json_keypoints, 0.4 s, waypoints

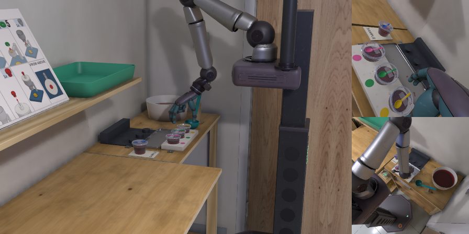R 389 -12 74, 0 -1 -100, 89 46 0, 78, tips 15 0 124, 24 94 126, 6 94 126, -10 41 64, -22 40 58. Base. Camera -175 1931 644, 29 -92 -26, -96 -30 0
{"arm": {"points": [388.8, -11.7, 193.9, 345.5, -35.1, 73.9, 432.9, 10.2, 73.9], "thumb": [14.7, 0.2, 124.3], "index": [24.1, 93.6, 125.8], "middle": [6.0, 93.8, 125.8], "ring": [-9.6, 40.9, 64.2], "little": [-21.8, 39.8, 58.2]}, "base": [0.0, 0.0, 0.000]}

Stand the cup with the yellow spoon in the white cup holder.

{"arm": {"points": [375.7, -12.2, 269.0, 332.2, -35.7, 149.0, 419.9, 9.9, 149.0], "thumb": [14.8, 0.3, 124.4], "index": [24.1, 93.8, 125.8], "middle": [6.0, 94.0, 125.8], "ring": [-9.6, 39.9, 66.0], "little": [-21.0, 39.3, 59.4]}, "base": [-0.1, 0.1, 0.000]}
